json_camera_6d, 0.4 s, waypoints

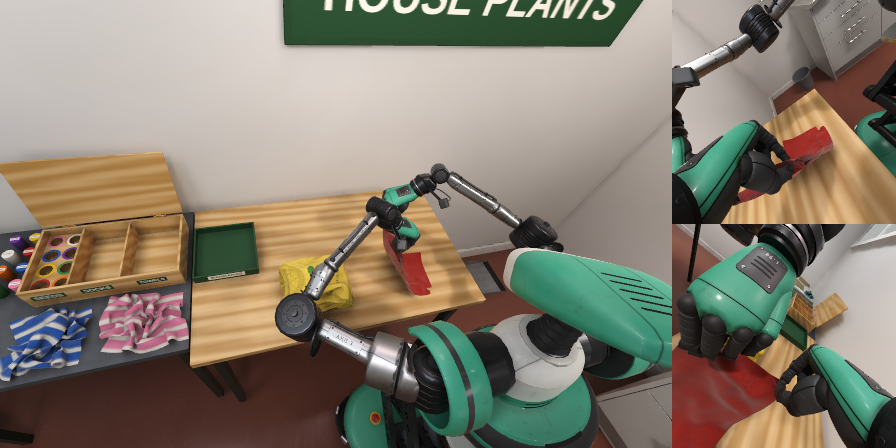R 169 -15 1024, -24 64 73, -95 1 -32, 0, tips 15 41 123, 18 52 124, 7 45 63, -10 43 56, -22 42 51. L 199 79 952, -10 63 77, -95 17 -27, 0, tips 16 -40 123, 16 -55 123, 7 -45 63, -10 -43 56, -22 -42 51. Base. Camera 971, 10 -64 -76
{"right": {"position": [0.169, -0.015, 1.024], "rotation": [0.209, 0.767, -0.606, -0.948, 0.007, -0.317], "gripper": 0.000, "thumb": [0.015, 0.041, 0.123], "index": [0.018, 0.052, 0.124], "middle": [0.007, 0.045, 0.063], "ring": [-0.010, 0.043, 0.056], "little": [-0.022, 0.042, 0.051]}, "left": {"position": [0.199, 0.079, 0.952], "rotation": [0.303, 0.756, -0.580, -0.947, 0.172, -0.270], "gripper": 0.000, "thumb": [0.016, -0.040, 0.123], "index": [0.016, -0.055, 0.123], "middle": [0.007, -0.045, 0.063], "ring": [-0.010, -0.043, 0.056], "little": [-0.022, -0.042, 0.051]}, "base": [0.000, 0.000, 0.000]}

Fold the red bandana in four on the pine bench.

{"right": {"position": [0.172, -0.037, 0.999], "rotation": [0.205, 0.770, -0.604, -0.946, -0.002, -0.324], "gripper": 0.000, "thumb": [0.017, 0.050, 0.120], "index": [0.019, 0.044, 0.121], "middle": [0.006, 0.045, 0.063], "ring": [-0.010, 0.043, 0.055], "little": [-0.021, 0.040, 0.053]}, "left": {"position": [0.202, 0.058, 0.927], "rotation": [0.301, 0.759, -0.577, -0.947, 0.166, -0.276], "gripper": 0.000, "thumb": [0.017, -0.048, 0.120], "index": [0.018, -0.047, 0.120], "middle": [0.007, -0.045, 0.063], "ring": [-0.010, -0.043, 0.056], "little": [-0.021, -0.041, 0.052]}, "base": [0.000, 0.000, 0.000]}
